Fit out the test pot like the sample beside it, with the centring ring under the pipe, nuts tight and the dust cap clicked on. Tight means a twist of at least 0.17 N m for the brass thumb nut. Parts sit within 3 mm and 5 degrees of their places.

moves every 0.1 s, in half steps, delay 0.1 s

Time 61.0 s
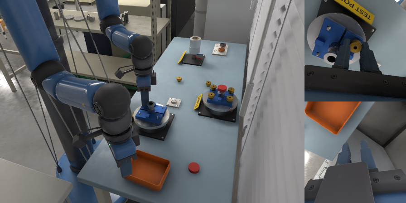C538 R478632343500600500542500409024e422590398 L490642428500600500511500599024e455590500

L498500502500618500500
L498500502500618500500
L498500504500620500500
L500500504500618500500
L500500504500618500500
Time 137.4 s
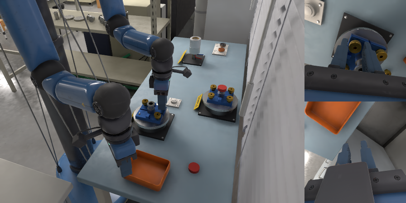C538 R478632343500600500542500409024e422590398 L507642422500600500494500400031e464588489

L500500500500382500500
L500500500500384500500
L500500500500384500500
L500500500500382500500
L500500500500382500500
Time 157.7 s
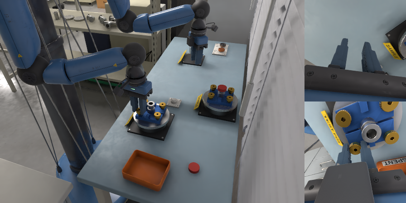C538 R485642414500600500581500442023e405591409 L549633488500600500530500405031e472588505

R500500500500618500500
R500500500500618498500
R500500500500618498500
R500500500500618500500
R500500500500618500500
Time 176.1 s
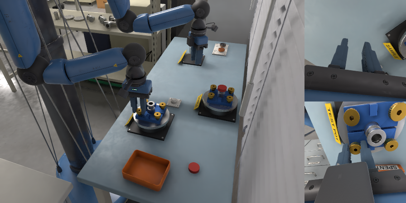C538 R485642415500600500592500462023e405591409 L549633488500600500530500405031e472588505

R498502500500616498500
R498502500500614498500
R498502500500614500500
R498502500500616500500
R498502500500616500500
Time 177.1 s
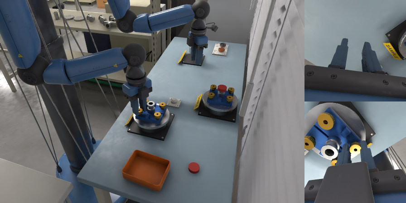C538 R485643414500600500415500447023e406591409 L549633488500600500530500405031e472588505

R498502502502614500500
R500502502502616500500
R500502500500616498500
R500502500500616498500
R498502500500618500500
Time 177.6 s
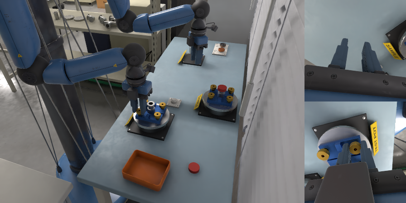C538 R485643414500600500413500550024e405591409 L549633489500600500530500405031e472588505

R498500500500610500500
R498500500500568500500
hold
hold
hold
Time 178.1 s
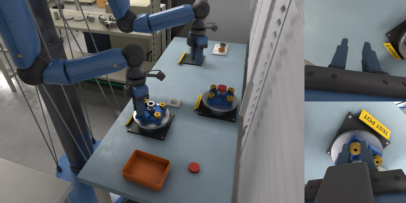C538 R485643414500600500459500591024e405591409 L549633488500600500530500405031e472588505

R500500500500514500500
R500498500500524500500
hold
R500498500500506500500
hold
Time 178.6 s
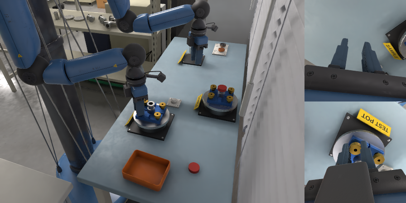C538 R485643414500600500469500595023e405591409 L549633488500600500530500405031e472588505

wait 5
R500496500500500498510
R500496500500500498507
hold
hold
R498492500
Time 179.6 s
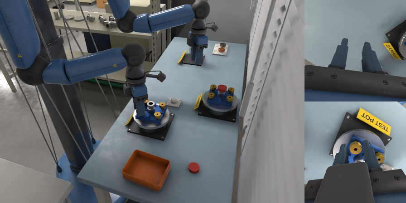C538 R485642414500600500469500595033e405591409 L549633488500600500530500405031e472588505

R498478500
R507460493500502502523
R520442478500504500500
R539448458500504500500
R558472432500506502500
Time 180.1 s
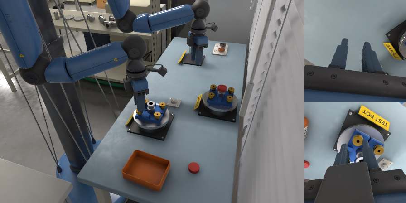C538 R487634412500600500471500596030e408591410 L549633488500600500530500405031e472588505

R571496415
R578516412500502500500
R578530412
R574538413498498500500
R571544415498494498500
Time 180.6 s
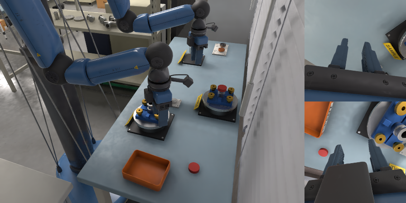C538 R506634390499600501474499596053e429589406 L549633488500600500530500405031e472588505

R571548417498492498500
R569550421498492500500
R562548430498494500500
R548542445500496498500
R532530465
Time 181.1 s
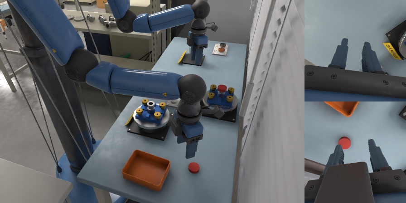C538 R524647368499600500468500595053e450580395 L549633488500600500530500405031e472588505

R518518482498500498500
hold
hold
hold
hold
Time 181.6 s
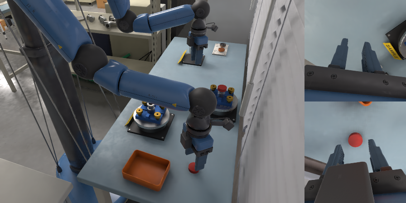C538 R529651363500600500468500595053e456576392 L549633488500600500530500405031e472588505

hold
R500502500
R500502500
hold
R500500500
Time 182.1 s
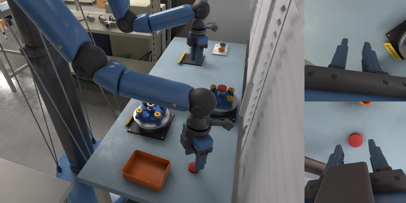C538 R529651363500600500468500595053e456576392 L549633488500600500530500405031e472588505

hold
hold
R502520500
R502542500
R502546500
R500538500
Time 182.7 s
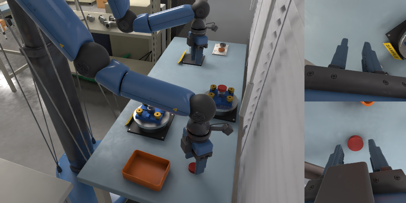C538 R529657363500600500468500595053e458575391 L549633488500600500530500405031e472588505

R500522500
hold
hold
hold
hold
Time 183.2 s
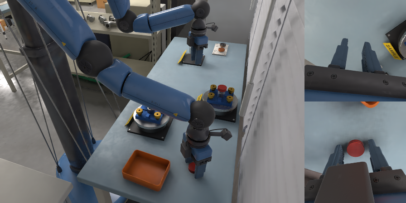C538 R530661363500600500468500595053e460573390 L549633488500600500530500405031e472588505

hold
R500500500500500500460
R500500500500500500460
R500500500500500500460
hold
R500498500500500500460
R500498500500500500465
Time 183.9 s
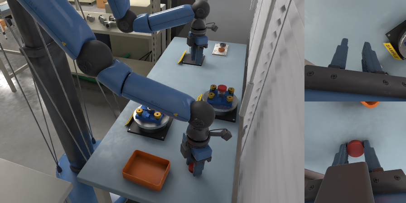C538 R530662363500600500468500595035e460573390 L549633488500600500530500405031e472588505

hold
hold
R498492502
R497476506
R487460523
R471446549
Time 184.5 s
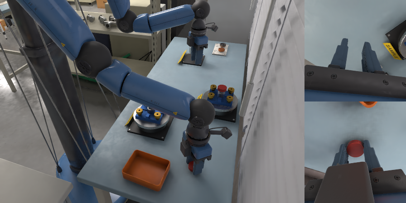C538 R529659363500600500468500595034e459574391 L549633488500600500530500405031e472588505

R454442573
R442440590
R439442598
R437446602
R437450602502498502500
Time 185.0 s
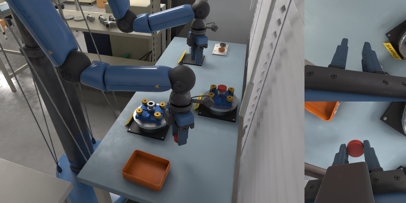C538 R517643383501600499468501595034e439586403 L549633488500600500530500405031e472588505

R439454604502494502500
R439456600502492502500
R442462594502490500500
R451472577502488500500
R466484555500488502500
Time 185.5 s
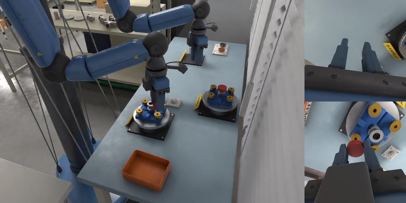C538 R501631410501600500462501593034e422590410 L549633488500600500530500405031e472588505

R483492530500492502500
R495498512
hold
R500500500
hold
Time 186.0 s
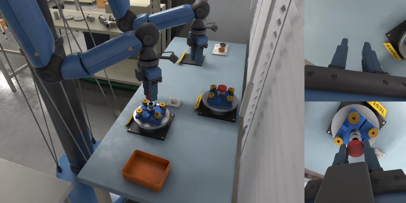C538 R496629418500600499457500590034e419591411 L549633488500600500530500405031e472588505

hold
hold
hold
R500498500
hold
hold
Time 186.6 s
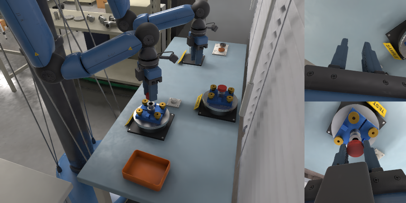C538 R496628418500600500457500590034e419591411 L549633488500600500530500405031e472588505

R498500502
R498502502
R498518500
R500534500
R500534500
R498526500
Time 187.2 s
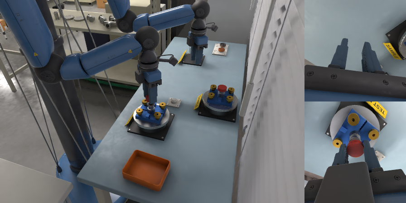C538 R496632418500600499457500590034e418591411 L549633488500600500530500405031e472588505

R498518500
R500512500
R500508500
hold
R500500500
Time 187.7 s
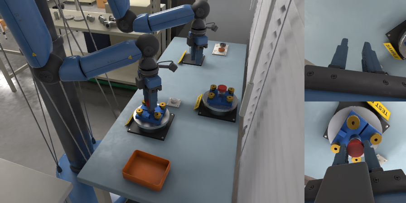C538 R496637418500600499457500590034e417591411 L549633488500600500530500405031e472588505

hold
R500498500500500500510
R500498500500500500509
hold
hold
hold
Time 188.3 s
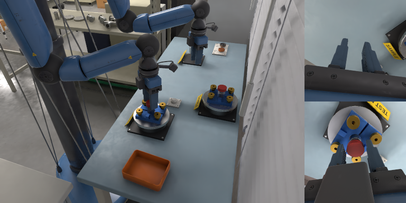C538 R496637418500600500457500590044e417591411 L549633488500600500530500405031e472588505

R500492500
R500484500
R500480500
R500480502
hold
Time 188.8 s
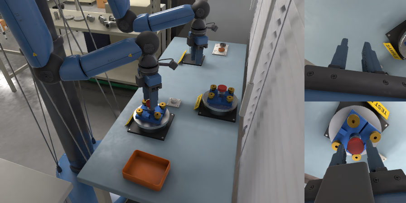C538 R496634418500600500457500590043e418591411 L549633488500600500530500405031e472588505

R500496500
hold
R500500500500500500468
hold
hold
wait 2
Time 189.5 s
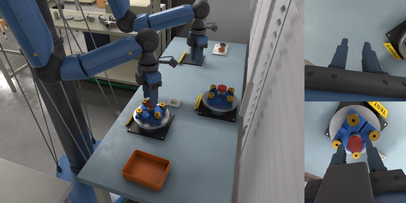C538 R496633418500600500457500590038e418591411 L549633488500600500530500405031e472588505

hold
hold
hold
R498502500
R498508500
R500512500
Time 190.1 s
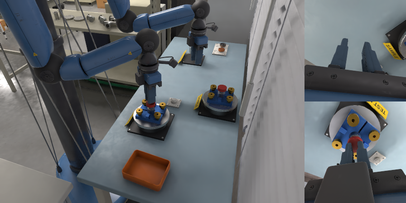C538 R496633418500600500457500590011e418591411 L549633488500600500530500405031e472588505

R500512500
R500512500
R500516500
R500522500
R500524500
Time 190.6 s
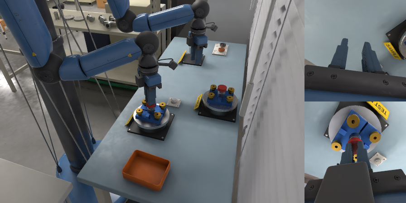C538 R496635418500600499457501590011e418591411 L549633488500600500530500405031e472588505

R500528500
R500530500
R500532500
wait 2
R500516500
R498500500502496502540
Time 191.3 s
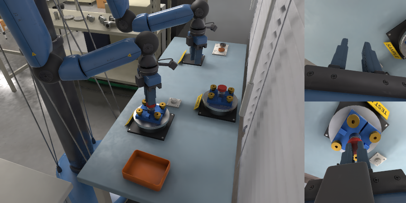C538 R496635418500600499457501590011e418591411 L549633489500600500530500405031e472588505

R494480501502480500540
R487462505500460500540
R477464506500430500540
R471478507500406500540
R471486507500394500540
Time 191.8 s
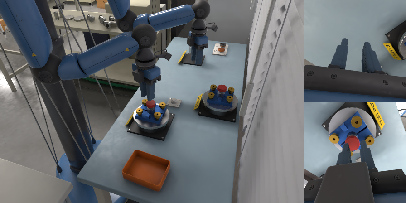C538 R492629419500600500424500565030e416591411 L549633489500600500530500405031e472588505

R473490507500392500540
R473492507500392500528
R471494507500392502500
R471492509500392502500
R471494509500392500500
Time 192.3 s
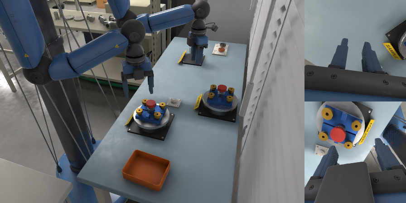C538 R485626421500600500405500469079e410591410 L549633488500600500530500405031e472588505

R471496507500392500500
R469496507500396500500
R471500507500416500500
R473504507500438500500
R485502504500468500500
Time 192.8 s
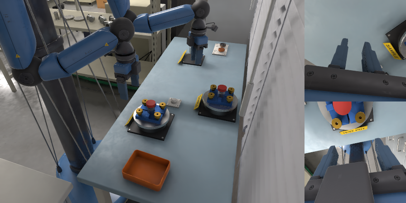C538 R476626423500600500466500406079e402591408 L549633488500600500530500405031e472588505

R494500501500490500500
R500500500
hold
hold
hold
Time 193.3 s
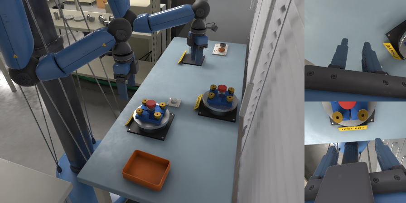C538 R475626424500600500475500403079e400591408 L549633488500600500530500405031e472588505

hold
hold
hold
hold
hold
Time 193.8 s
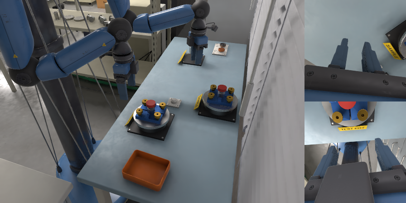C538 R475626424500600500475500403079e400591408 L549633488500600500530500405031e472588505

hold
